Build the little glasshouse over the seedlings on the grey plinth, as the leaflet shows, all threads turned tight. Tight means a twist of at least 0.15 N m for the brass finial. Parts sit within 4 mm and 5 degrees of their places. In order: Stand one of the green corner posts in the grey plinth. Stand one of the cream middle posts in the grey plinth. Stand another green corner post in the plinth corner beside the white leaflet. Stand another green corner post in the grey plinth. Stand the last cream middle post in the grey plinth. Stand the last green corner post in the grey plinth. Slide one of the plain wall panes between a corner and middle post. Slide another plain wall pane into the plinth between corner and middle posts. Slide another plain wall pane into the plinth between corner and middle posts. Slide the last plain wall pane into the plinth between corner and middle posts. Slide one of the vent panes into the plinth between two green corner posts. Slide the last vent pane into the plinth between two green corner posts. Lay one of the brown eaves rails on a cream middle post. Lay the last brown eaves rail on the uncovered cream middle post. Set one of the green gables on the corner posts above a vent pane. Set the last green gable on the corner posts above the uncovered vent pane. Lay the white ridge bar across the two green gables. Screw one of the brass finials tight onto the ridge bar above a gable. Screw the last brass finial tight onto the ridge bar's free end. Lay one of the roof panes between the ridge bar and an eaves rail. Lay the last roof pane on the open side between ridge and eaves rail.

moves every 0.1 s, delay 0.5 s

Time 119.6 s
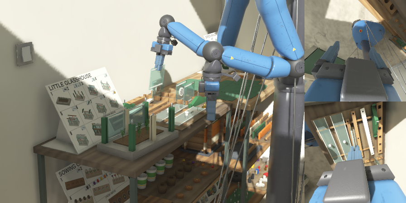C516 R510630818480598491416488552003e584603785 L557638663500600500507500600094e634593678

R488489437496500501500
R489490437496500500500
R490492436497501499500
R491493436497500498500
R492494437497500498500
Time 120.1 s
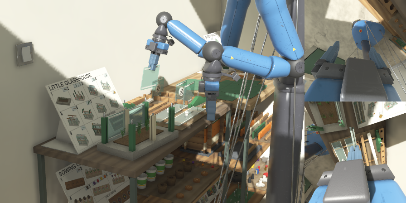C516 R502623785476596488418486555003e586604779 L557638663500600500507500600094e634593678

R492495436498500497500
R494497436499500496500
R496499436500500494500
R497502436501500493500
R498506441502500494500
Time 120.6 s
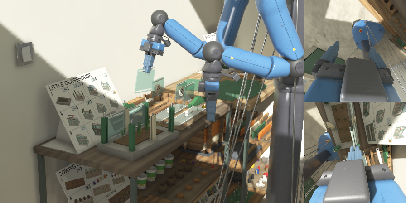C516 R497618750477596483418490557003e578603773 L557638663500600500507500600094e634593678

R500511450502500496500
R501514464501500498500
R501516482
R500513494
hold
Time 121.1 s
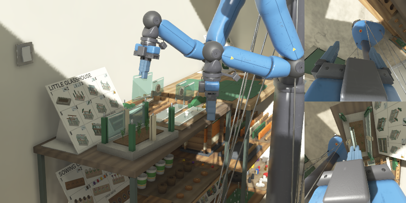C516 R494617716486598484418498557003e565597759 L557638663500600500507500600094e634593678

hold
R500500500
hold
hold
hold
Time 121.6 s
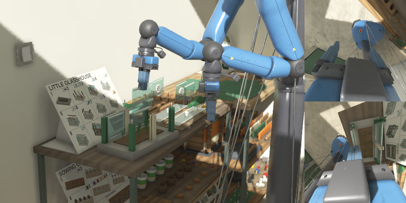C516 R494624700490598486418499557003e562593751 L557638663500600500507500600094e634593678

R500500499
hold
hold
R500499500
hold
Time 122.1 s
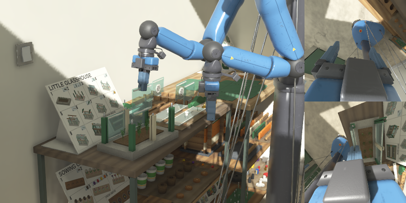C516 R494625700489598486418500557003e562593751 L557638663500600500507500600094e634593678

hold
R501502500500501499500
R502504500
R501505500
R500505500
R500505500
R501505500
R501505500
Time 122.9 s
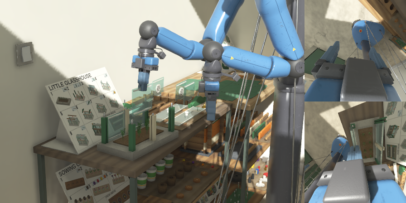C516 R495625699490598486418500558003e562593751 L557638663500600500507500600094e634593678

R500505500
R500505500
R500504501
R500504500
R500505500
